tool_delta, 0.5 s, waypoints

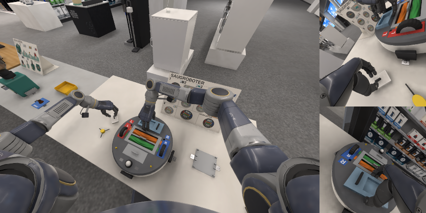R -54 571 311, 5 100 -3, -44 -1 -90, 63, tips 15 7 124, 24 84 125, 6 85 126, -10 43 56, -22 42 51. L -329 619 407, 0 100 0, -92 0 -39, 20, tips 15 -30 124, 24 -65 125, 7 -64 125, -10 -40 66, -22 -39 60. Base. Head 0 52. Camera 671, 0 79 61, 100 0 0

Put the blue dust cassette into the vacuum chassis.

R500501502501501501507t500496500i500504500m500505500r500500500l501500500 L499497524499500501490t500495500i500506500m499508500l500500500 B500500500
